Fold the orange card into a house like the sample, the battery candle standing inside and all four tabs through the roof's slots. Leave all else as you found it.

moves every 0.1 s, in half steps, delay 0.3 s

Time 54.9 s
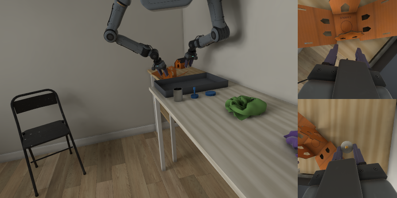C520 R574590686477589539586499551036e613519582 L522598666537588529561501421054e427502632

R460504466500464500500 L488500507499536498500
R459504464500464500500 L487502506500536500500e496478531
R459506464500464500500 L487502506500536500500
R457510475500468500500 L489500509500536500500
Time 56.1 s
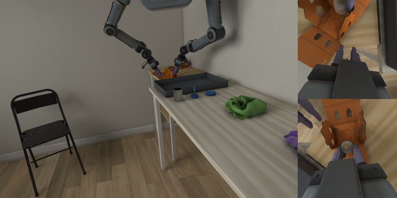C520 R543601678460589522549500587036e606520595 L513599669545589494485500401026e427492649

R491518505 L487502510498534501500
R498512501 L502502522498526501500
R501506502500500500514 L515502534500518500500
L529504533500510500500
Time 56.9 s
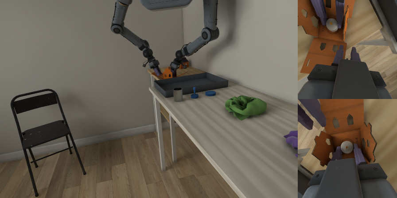C520 R538607681460589522549500587050e601520601 L516600678540589477451500413026e441491661

L520506489501500502480
R508496497 L509502495
R515490490
R530482484
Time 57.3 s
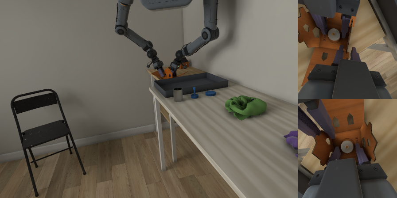C520 R538607681460589522549500587050e601520601 L523603675539589478451500413026e446493661

R541476480500500500476
R550474483 L500500500499500498497
R552476492
R548484513
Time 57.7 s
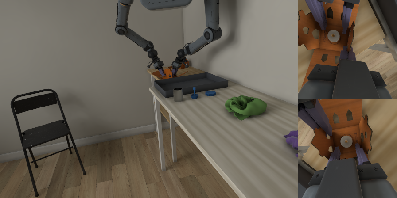C520 R546603677460589522549500587050e607520596 L523603675539589478451500413006e446493661

R541494532 L500500500501500502519
R518502542
R498508542
R477512536
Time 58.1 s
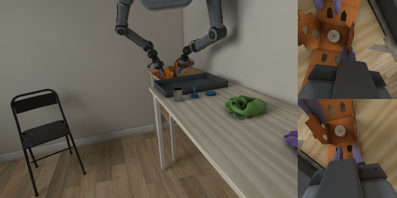C520 R556600681460589522549500587026e612519595 L523603675539589478451500413005e446493661

R468512528
R472510517 L500500500
R482506509
hold
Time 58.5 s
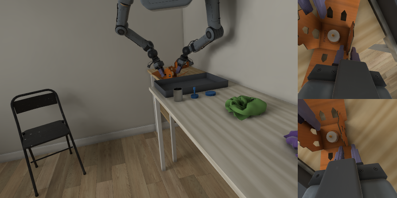C520 R551602688460589522549500587026e608518604 L523603675539589478451500413024e446493661

R498502501
R500502500500500500480
R500500500
hold
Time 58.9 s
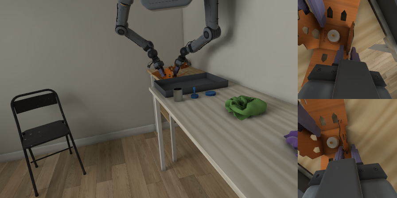C520 R549603689460589522549500587026e606518606 L523603675539589478451500413024e446493661

hold
hold
hold
R500500500500500500518
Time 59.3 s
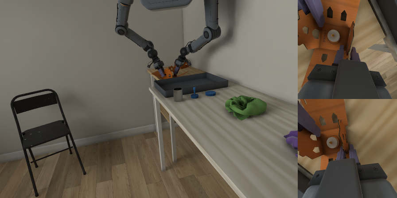C520 R549603689460589522549500587006e606518606 L523603675539589478451500413024e446493661

hold
hold
hold
hold
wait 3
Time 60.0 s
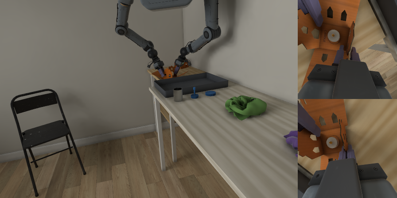C520 R549603689460589522549500587021e606518606 L523603675539589478451500413024e446493661

R508494497 L491496505
R517488489 L483488511
R533480477499500496500 L469480522501500502500e476478511
R541474465497500492526 L458474534504500505526
R544474450492500486500 L455474549508500514500
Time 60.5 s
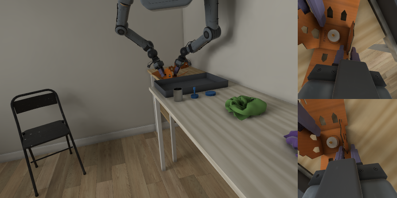C520 R550602689460589522549500587024e607518604 L522602676539589478451500413024e444492661

R543476438488500479500 L457476562513500523500
R542478431484500474500 L458478572514500527500
R544480427483500472500 L455480575515500529500
R552486433487500477500 L447488568513500523500
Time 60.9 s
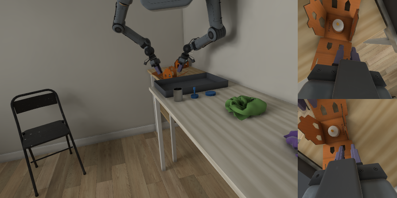C520 R559596679468593518549500587029e614519595 L513597685532593482451500413026e441486665

R558496441489500483500 L444496555508500517500
R550514457 L451514539
R533530477 L466530525
R514540492 L488540507
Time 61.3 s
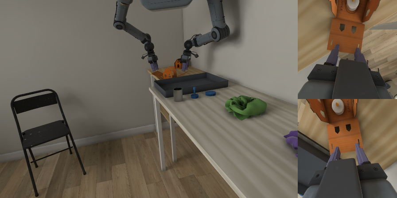C520 R572593663487599508549500587050e616519587 L500593701513599493451500413050e443482670

R496540501 L505540496
R491528505 L508528494501500502500
R492516503 L506514498
L504506499
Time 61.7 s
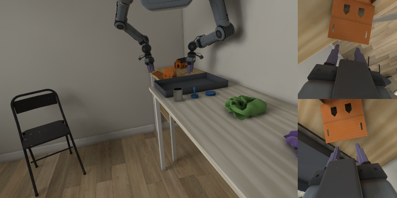C520 R576599660488599507549500587050e620517586 L496600704513599493451500413050e447485669

hold
hold
hold
R494500505 L508500497
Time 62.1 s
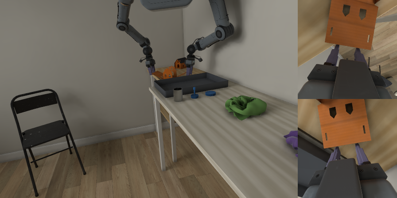C520 R574602661488599507549500587050e620517587 L497603704512599493451500413050e449486669

R486500508 L517498492
R486492508 L515492490
R489482506 L511484494
R486474508 L512474493
R483470511 L518466491
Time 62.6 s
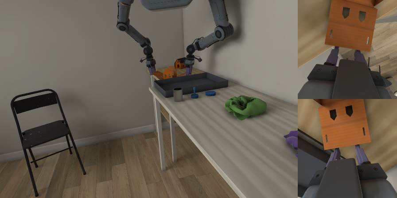C520 R573602662488599507549500587050e619518588 L500603703512599493451500413050e449486669

R476466514 L524464489
R471466515 L527464486e495484509
R468466518 L532466482
R467470519 L533470481
